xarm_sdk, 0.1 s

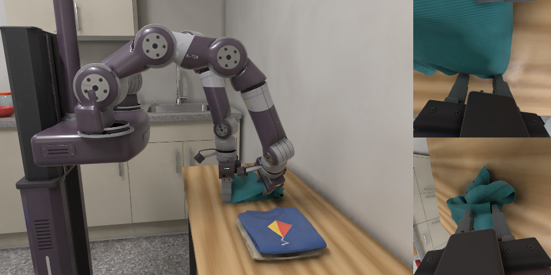R 511 -65 47, 9 69 -72, 24 -72 -66, 37. L 391 -45 15, 1 -1 -100, -17 -99 1, 45. Base. Camera 208 -914 421, 13 96 -23, 99 -14 -1
right.set_servo_cartesian([510.8, -65.4, 46.9, -137.6, -13.2, 6.6])
right.set_gripper_position(331)
left.set_servo_cartesian([390.7, -45.2, 14.8, 179.4, -0.4, -9.6])
left.set_gripper_position(411)
base.move(0.0, 0.0, 0.0)

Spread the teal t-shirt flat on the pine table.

right.set_servo_cartesian([511.0, -65.6, 46.4, -137.5, -13.1, 6.5])
left.set_servo_cartesian([390.7, -44.6, 11.0, 179.6, -0.3, -9.6])
left.set_gripper_position(412)
base.move(0.1, -0.1, 0.0)
